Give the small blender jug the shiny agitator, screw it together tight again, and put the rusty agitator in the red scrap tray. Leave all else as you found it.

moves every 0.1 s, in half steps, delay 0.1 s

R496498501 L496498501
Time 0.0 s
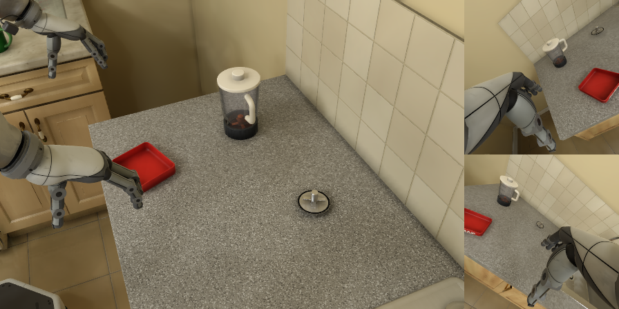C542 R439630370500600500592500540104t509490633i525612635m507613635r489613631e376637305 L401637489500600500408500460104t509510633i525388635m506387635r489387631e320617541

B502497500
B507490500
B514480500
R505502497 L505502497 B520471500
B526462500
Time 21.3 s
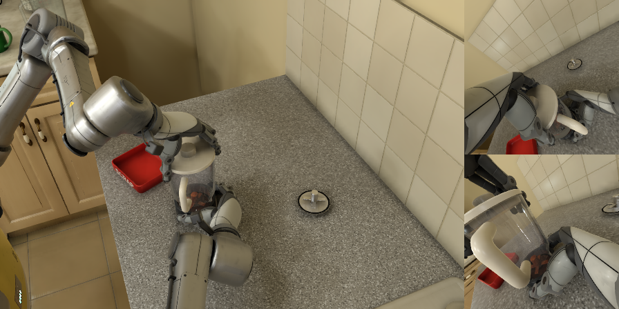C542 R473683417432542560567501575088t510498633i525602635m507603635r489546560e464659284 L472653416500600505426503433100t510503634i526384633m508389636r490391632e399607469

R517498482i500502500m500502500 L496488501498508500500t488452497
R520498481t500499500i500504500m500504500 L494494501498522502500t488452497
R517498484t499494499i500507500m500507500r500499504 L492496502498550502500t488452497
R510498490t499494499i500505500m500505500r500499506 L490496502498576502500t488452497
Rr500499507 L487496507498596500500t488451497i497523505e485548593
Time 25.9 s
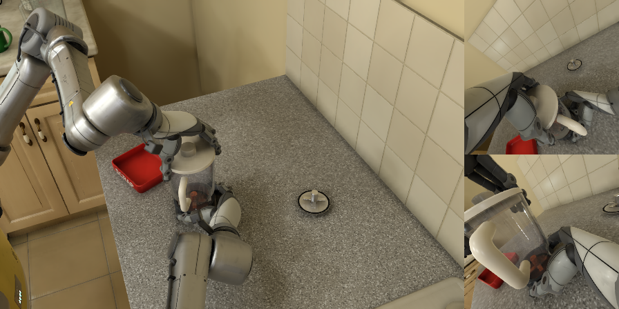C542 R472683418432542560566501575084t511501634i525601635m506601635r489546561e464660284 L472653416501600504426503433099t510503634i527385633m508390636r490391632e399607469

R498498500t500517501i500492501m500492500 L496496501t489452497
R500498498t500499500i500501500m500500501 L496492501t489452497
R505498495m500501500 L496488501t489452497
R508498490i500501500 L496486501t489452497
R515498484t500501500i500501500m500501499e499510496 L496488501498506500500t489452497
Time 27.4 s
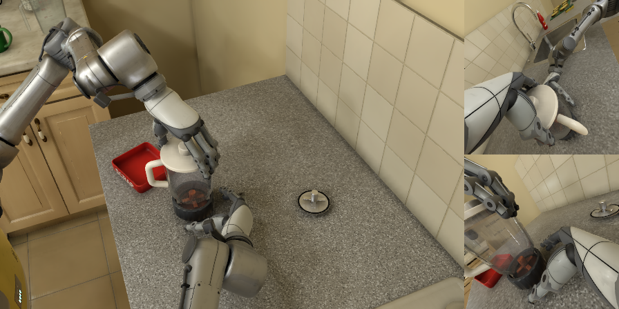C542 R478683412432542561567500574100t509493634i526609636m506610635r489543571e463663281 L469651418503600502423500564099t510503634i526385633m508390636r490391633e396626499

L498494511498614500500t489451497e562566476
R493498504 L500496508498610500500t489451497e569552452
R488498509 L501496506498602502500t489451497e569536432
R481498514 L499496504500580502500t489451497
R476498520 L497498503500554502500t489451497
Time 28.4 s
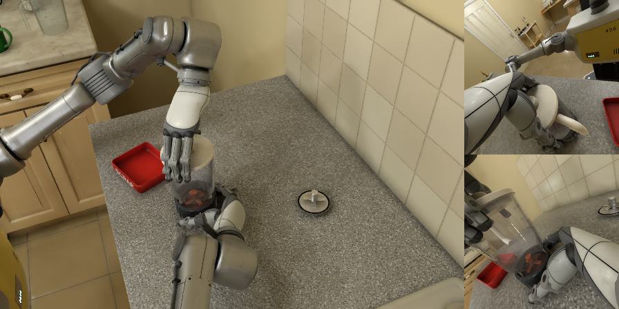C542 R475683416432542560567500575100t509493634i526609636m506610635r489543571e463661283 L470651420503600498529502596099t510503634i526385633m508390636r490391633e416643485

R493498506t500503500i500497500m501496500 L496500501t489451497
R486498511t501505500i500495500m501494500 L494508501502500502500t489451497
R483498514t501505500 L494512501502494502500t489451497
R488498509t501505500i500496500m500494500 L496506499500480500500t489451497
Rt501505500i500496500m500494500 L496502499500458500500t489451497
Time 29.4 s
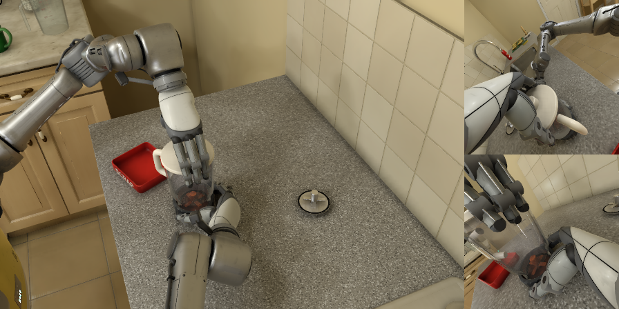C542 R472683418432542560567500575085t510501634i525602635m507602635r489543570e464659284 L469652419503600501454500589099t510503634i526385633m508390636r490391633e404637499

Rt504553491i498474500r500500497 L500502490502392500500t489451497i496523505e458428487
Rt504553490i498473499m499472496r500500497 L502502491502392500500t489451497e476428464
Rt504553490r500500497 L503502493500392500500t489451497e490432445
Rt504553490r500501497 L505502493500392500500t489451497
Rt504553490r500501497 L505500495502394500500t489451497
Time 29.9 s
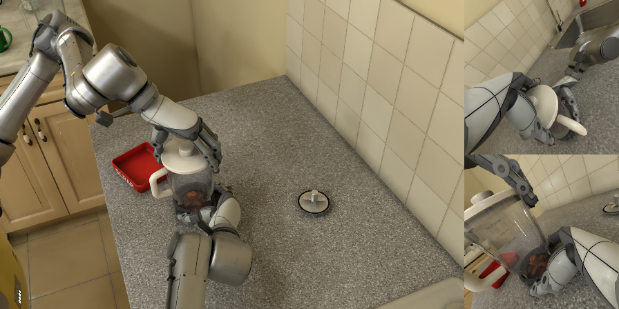C542 R472683418432542560566500575083t511502634i525601636m506602635r489543565e464660284 L470652417502600502400501508099t510503634i526385633m507390636r490391632e394618494

Rt504553490r500501497 L505500497502398502500t489451497e517446400
Rt504554490m500473496 L503500497500412502500t489451497
Rt504554490r500501498 L502500500500434502500t488451497
Rt503554490 L500500500500460502500t488451497
Rt503554490r500502499 L498500500500482502500t488451497
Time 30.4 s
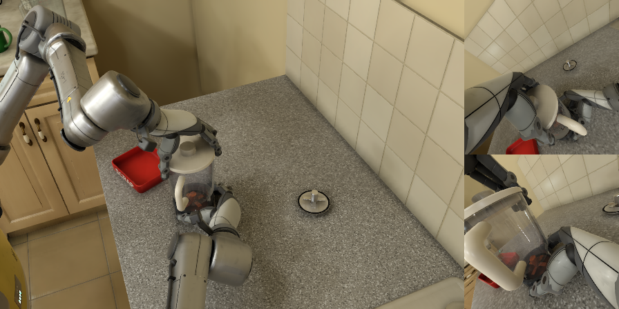C542 R472683418432542560566501575083t511502634i525601636m507601635r489545561e464659284 L472652416500600504423502437099t510503634i526385633m507390636r490391632e397606472

Rt503554490 Lt488451497
Rt503554490 Lt488451497
Rt503554490 Lt488451497
Rt501534498i499484501m500483499 Lt488451497
Rt500506500i500497500m500497500 Lt488451497
R500498500t500499500i500501500m500501500 Lt488451497
Lt488451497
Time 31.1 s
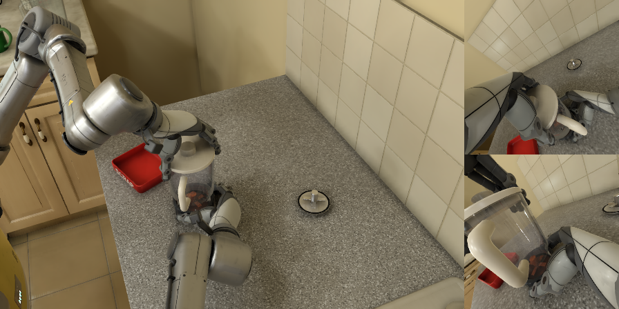C542 R472683418432542560567501575085t510500634i525601636m507602635r489547560e464659284 L472652416499600505426503433099t510503634i526385633m507390636r490391633e398606469

R502498498t500501500i500501500m500501500 Lt488451497
R505496495t500501500i500501500m500501500 L496494501t488451497
R512496487t500499500i500504500m500504500 L496486501t488451497
R522494479t499494500i500507500m500507500r500498504 L496474501t488451497
R529494471r500497507 L496464501t488451497
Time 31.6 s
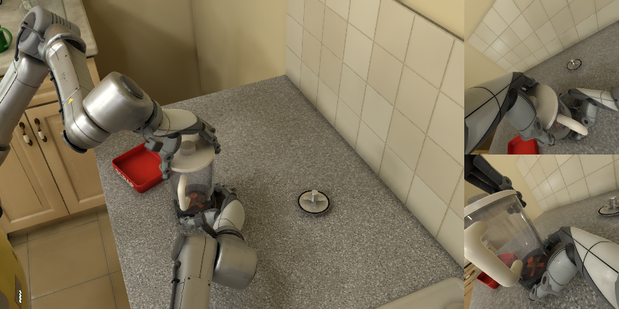C542 R475683415432542561567500574092t510497633i525605636m507605635r489547561e463661283 L472651416499600504426502433099t510503634i526385633m508390636r490391633e398605469

R536492466t499497500r500497507 L498456500t488451497
R537488465r500499506 L498456500t488451497
R536486466r500500504e496508493 L496464501t488451497
R530488471r500500503 L496476501t488451497
R520490481 Lt488451497
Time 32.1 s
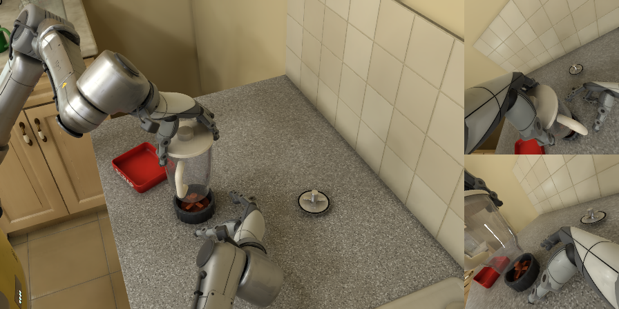C542 R485681406432542561567500574100t509493634i525609636m507610635r489544570e462664279 L472641416499600504426501433099t510503634i526385633m508390636r490391633e396603466

R512494489 Lt488451496
R505496495 L497496503t488451496
Lt488451496
L496496501t488452497
Lt488452497
Lt488452497
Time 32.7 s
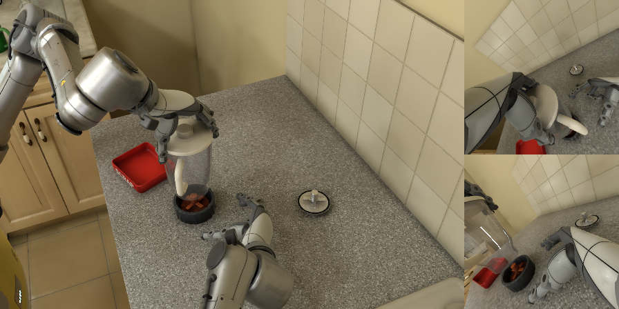C542 R488680404432542560567500575100t509493634i525609636m507610635r489543571e461665278 L472641416499600504426502433099t510502634i526385633m508390636r490391633e396603466

Lt488452496
Lt488452496
Lt488452496
Rt501503500i500497500m500497500 L500496508t487452496
Rt501507500i500494500m500494500 L507496523t487452496
R497494503497500497500t502509500i500491500m500491500 L518496545t487452496e500508518
R495486505492502492500t502510500i500490500m500490500 L533494575t487452496e501514533
R489474506486502481500t502510500i500490500m500489500 L543490595t487452496e505524542
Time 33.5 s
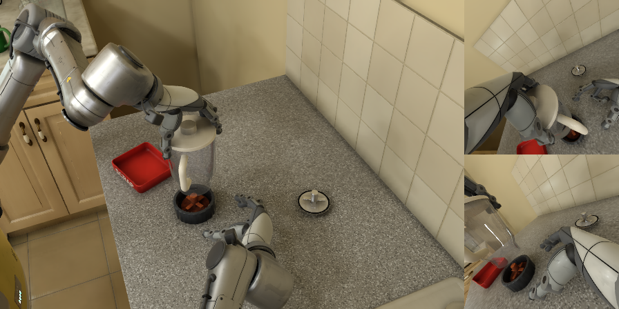C542 R488680404433543560567500575088t510499634i525603636m507604635r489543571e461664278 L474641421499600504426501433098t510502634i526385633m508390637r490391633e395604469

R484456510474504467500t502511500i500490500m500489500 L550490608t487452496e507528543
R477444515464506457500t502511500i500490500m500489500 L551492612t487452496e508528537
R470440521458508450500t502511501i500489500m500489500 L551492614t487452496e509528533
R463448528456508446500t502511501i500489500m500489500 L553492611t487452496e514530526
R453464537455508444500t500501500i500499500m500499500 L553494611t487452496r502511501e517532521
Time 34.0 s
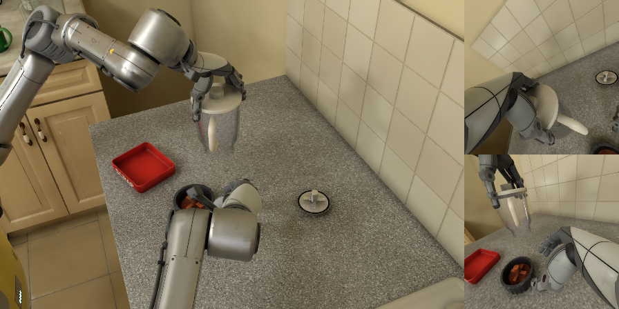C542 R485670406454575547570498572055t513515634i525586636m507587635r489543571e459647282 L488639449498600503425501433098t510502634i526385633m508390637r490391633e396610479

R444480545456508446500t501515497i500492498m500492498r500500498 L552496609t487452496e522532516
R441490548458506448500t500500499i500497500m500498500r500500501 L550496606t487452496e524530507
R444496545464506455500t500503500i500496500m500496500r500500501 L542496591t487452496e526528498
R456498534475504469500t500511498i500494499m500495499r500500499 L531498567t487452496e523524495
R474500520486502481500t500498501i500499500m500500501r500501500 L519496539t487452496e517514494
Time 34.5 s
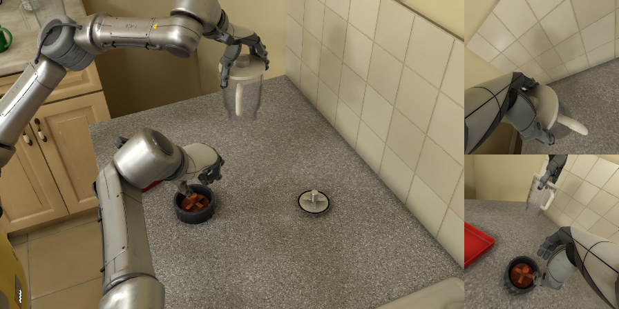C542 R473666416499599514572491569038t514524633i525578635m507579635r489543571e461630302 L502639478498600503426500433097t510502634i526385633m508390637r490392633e401617483

R487500507492500492500t500497501i500501501m500500501r500500501 L507496513t487452496e509508496
Rt499493501i500503501m500502501r500500501 Lt487452496e505504497
Lt487452496
Lt486452496
Lt486452496
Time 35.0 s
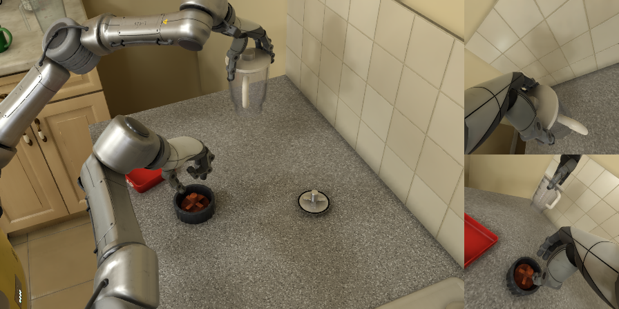C542 R471666418508599507572489569037t514524634i525577636m507578635r489544571e461626308 L504638483499600504426501433097t510501634i526385633m508390637r490392633e403619483

Lt486452496
Lt486452496
Lt486452496i497522505
Lt486452496
Lt486452496
L498496498t486452496
Lt486452496
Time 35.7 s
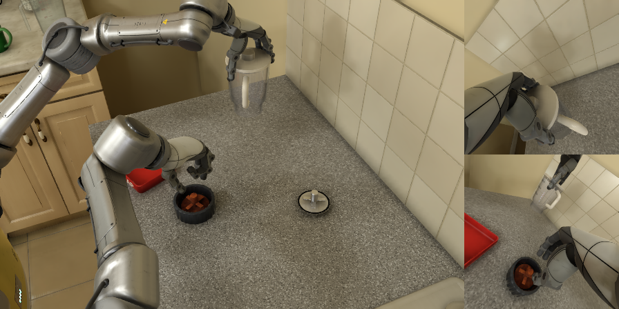C542 R471666418508599507572490569038t514524634i525577636m507578635r489544571e462626308 L504638483499600504426502433097t510501634i526385633m508390637r490392633e403619483

Lt486452496
L496496499t486452496
Lt486452496
Ri500499500m500499500 Lt486452496m501522500
R498506498t501504501i500495500m500495500 Lt486452496
R498516498 Lt486452496
R500530498t501504500i500495500m500495500 Lt486452496
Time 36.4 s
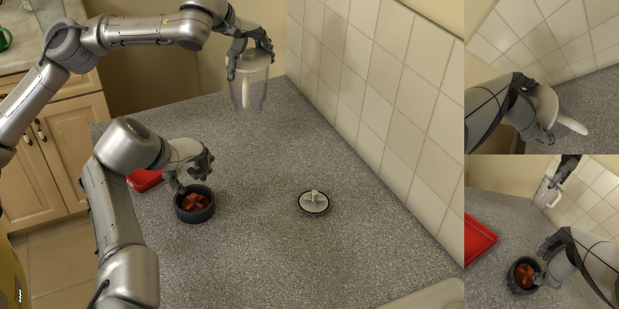C542 R471667418508599507572490569033t514525634i525575636m507575635r489544571e462626308 L504638483499600504426502433097t510501634i527385633m508390637r490392633e403619482

R500540500t501506500i500494500m500495500 Lt486452496
R498542500m500495500 Lt486452496
R498536500t501504500i500494500m500495500 Lt486452496
R498524498t501505500i500494500m500495500 Lt486452496
R498512498t501505500i500494500m500495500 Lt486452496
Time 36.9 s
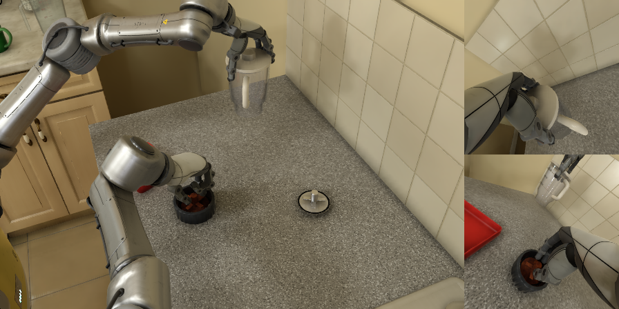C542 R471677418508599507572490569018t516532634i525566636m507567635r489544571e465631308 L505638483499600504426501433097t510501634i527385633m508390637r490392633e403619482

Rt501505500i500494500m500495500 Lt486452496
Rt501505500i500494500m500495500 Lt486452496
Rt500500499i500499500m500495500 Lt486452496
Rt500499500i500500499m500494500 Lt486452496
Rt501508498i499493498m500497498 Lt486452496
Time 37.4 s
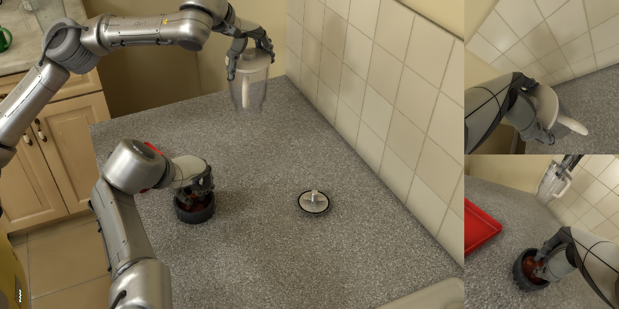C542 R471678418508599507572490569010t516535635i526562636m507560636r489544571e465632308 L505638483499600504426502433097t510501634i527385633m508390637r490392633e403619482

Rt502517496i499490497m500496497r500500497 Lt486452496
Rt502518495 Lt486452496
Rt502518494i498490496m499495497r500500497 Lt486452496
R496494501t502516494i497490496m499494497r500500497 Lt486452496
R496486501t502516495r500500497 Lt486452496
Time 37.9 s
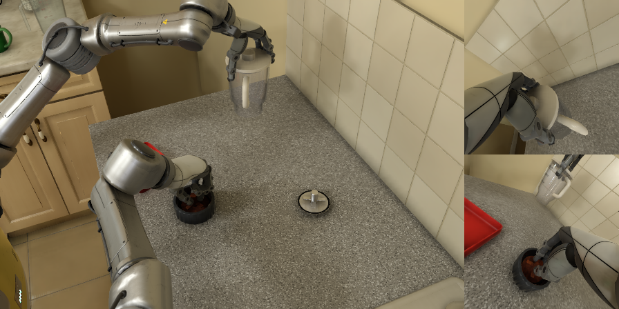C542 R471678418508599507572490569006t516538634i527561636m506559635r489544568e465632308 L505638483499600504426501433097t510501634i527385633m508390637r490392633e403619482

R498474500t501515495i496488496r500500497 Lt486452496
R498462500t501515495m500496498r500501497 Lt486452496
R495448503t501515495r500501497 Lt486452496
R490440508500498500500t502518494i497487495m500495498r500501497 Lt486451496
R473446524500492500500t502520493i496486494r500501497 Lt486451496
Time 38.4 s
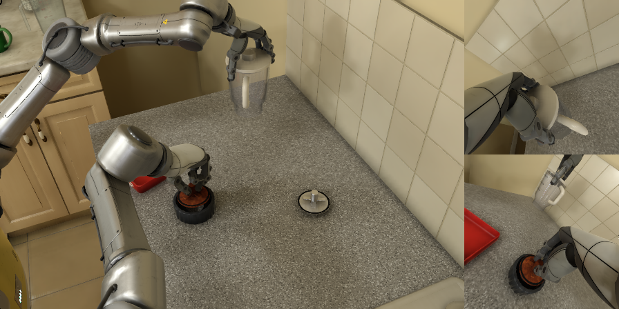C542 R471669418508599507571490569005t516538634i527561637m506558634r489545563e463629308 L505638483499600504426501433097t510501634i527385633m508390637r490392633e403619482

R454460543500486500500t502522492i496485494m500494497e494474540 Lt486451496
R436478565500480498500t502522492r500501498e501478559 Lt486451496
R421496579500474500500t502521492r500501499e508486576 Lt486451496
R412502587502472500500t502521492i496484494e510492586 Lt486451496
R412504587502472500500t502521492e505494589 Lt486451496
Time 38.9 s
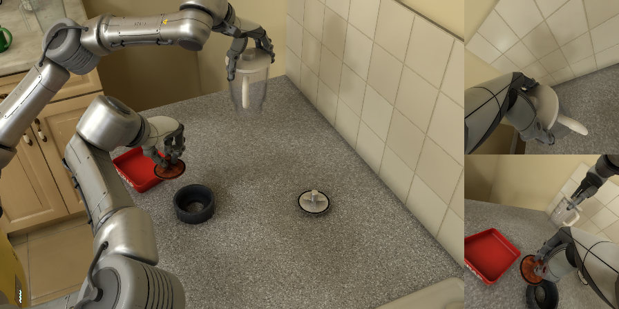C542 R455663434506599508558490581005t517538634i526561636m506558634r489546560e462622321 L505638483499600504426501433098t510502634i527385633m508390637r490392633e403619482

R420508577502476500500t502521492e503500581 Lt486451496
R434514563502480502500t502521492e503504571 Lt486451496
R458518540500486502500t502521492 Lt486451496
R478516519500492500500t502521492i496483493 Lt486451496
R491510506502496500500t502521492 Lt486451496
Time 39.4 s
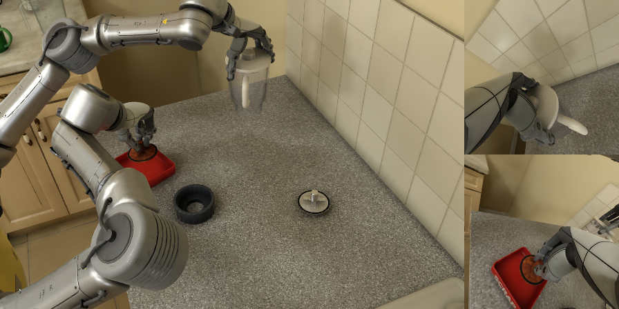C542 R439666451505600509543490590005t517539634i526561637m506558634r489546560e462621341 L504638483499600504426501433098t510502634i527385633m508390637r490391632e403619482

Rt502521492 Lt486451496
Rt502521492 Lt486451496
Rt501521492m500495498 Lt486451496
Rt501521492 Lt486451496
Rt501521492 Lt486451496
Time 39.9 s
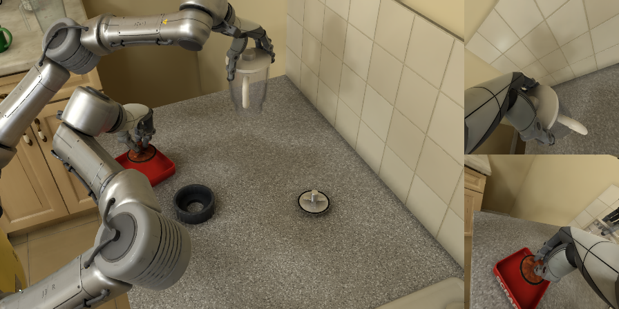C542 R438667451505599510542489590005t517538634i526561637m506558635r489546560e463622342 L504638483499600504426501433099t510502634i527384633m508390637r490391632e403619482

Rt501521493 Lt486451496
Rt501521493 Lt486451496
Rt501521493 Lt486451496
Rt501521492 Lt486451496
Rt501521492 Lt486451496
R499498496t501521492 Lt486451496
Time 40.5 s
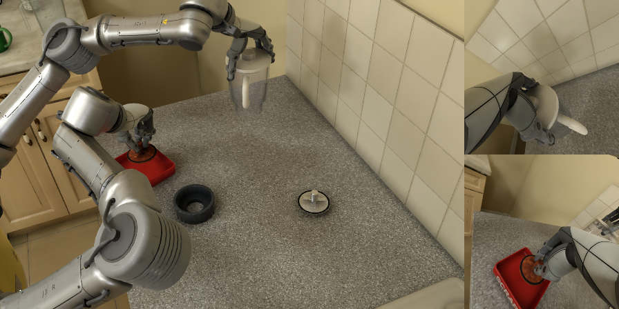C542 R438667451505599510542489590005t517538634i526561637m506558635r489546560e463622342 L504638483499600504426501433099t510502634i527384633m508390637r490391632e403619482

Rt501521492 Lt486451496
R498498498t501521492 Lt486451496
Rt501521492 Lt486451496
Rt501521492i496482493 Lt486451496
R498500498t501521492 Lt486451496
R496508499t501521492 Lt486451496
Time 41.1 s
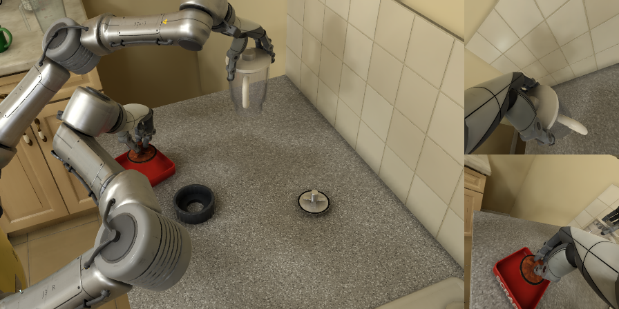C542 R438667451505599510542489590005t517538634i526561637m506558635r489546560e463622341 L504638483499600504426501433099t510502634i527384633m508390637r490391632e403619482

R496518499t501520492i496482492m500496498 Lt486451496
R496530499t501520492 Lt486451496
R496536499t501521492 Lt486451496
R498534498t501521492 Lt486451496
R498526500t501521492 Lt486451496
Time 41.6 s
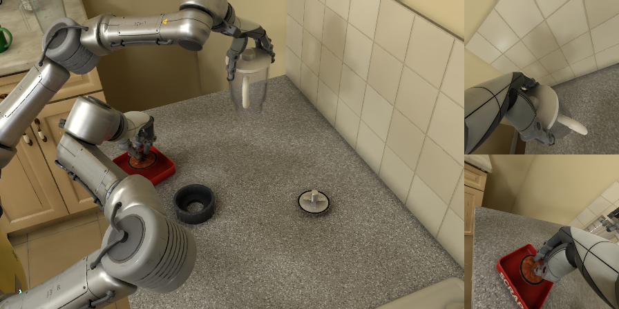C542 R438674451505599510542489590005t516538634i526561636m506558635r489546560e465625343 L504638483499600504426501433099t510502634i527384633m508390637r490391632e403619482

R498516500t500521492 Lt486451496
R498508498t500521492 Lt486451496
Rt500521492 Lt486450496
Rt500521493 Lt486450496
Rt500521493 Lt486450496
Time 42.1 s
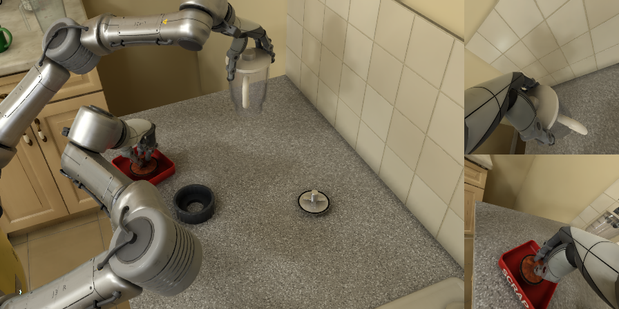C542 R438678451505599510542489590005t516538634i526561636m506558635r489546560e466627343 L504638483499600504426501433099t510502634i527384633m508390637r490391632e403619482

Rt500521493 Lt486450496
Rt500513496i497489496m500498499 Lt486450496
R498498498t500502499i500498499m500499500 Lt486450496
R498496498t500499500i500501500m500501500 Lt486450496r503511501
Lt486450496
R498496498t500499500i499501500m500501500 Lt486450496
R498494498m500502500 Lt486450496
R498488498t499497499i499503499m500505499 Lt486450496
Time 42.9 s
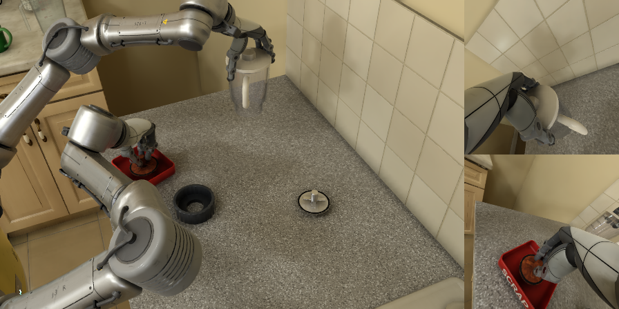C542 R438677451505599510542489590010t516536635i526563637m506560635r489546560e466627343 L505638483499600504426501433099t510502634i527384633m508390637r491391632e403619482

R498474500t499493499i500509499m500510500r500498504 Lt486450496
R502460498t498490500i500512499m500512501r500499506 Lt486450496
R513446493500504500500t498490500i500511500m500512501r500499506 Lt486450496
R534446486500508500500i500507500m500508500r500499506e488480474 Lt487450496
R564460476500512500500t500498500r500499505e496492462 Lt487450496
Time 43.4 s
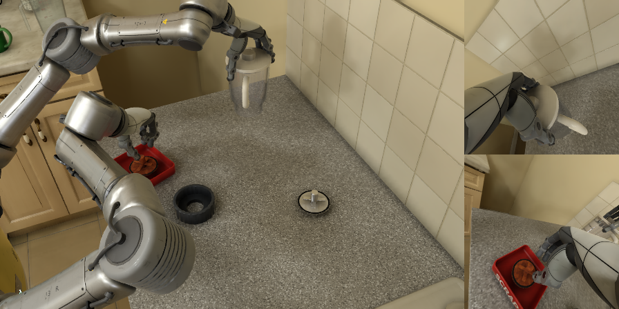C542 R440668450505599509543489589034t514525634i526576636m506574635r489545566e464624342 L504638483499600504426501433099t510502634i527384633m508390637r491391632e403619482

R589478468500516500500r500499504e506508454 Lt487450496
R605490463500520500500 Lt487450496
R612496459500522500500 Lt487450496
R614498459500522498500 Lt487450496
R612498459500522498500 Lt487450496
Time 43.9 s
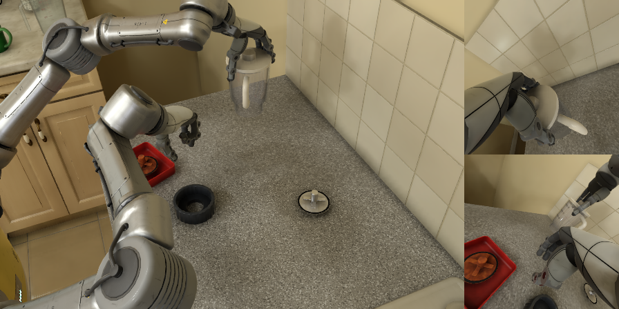C542 R467664441505599509558490581037t514524634i526578636m506577635r489543571e465625330 L505638483499600504426501433099t510502634i527384633m508390637r491391632e403619482

R610496462500522498500e506518472 Lt487450496
R612498461500522498500e505516476 Lt487450496
R612496459500522498500e506516482 Lt487450496
R612496459500522498500e510518490 Lt487450496m500522499
R612496461500522498500e510518498 Lt487450496
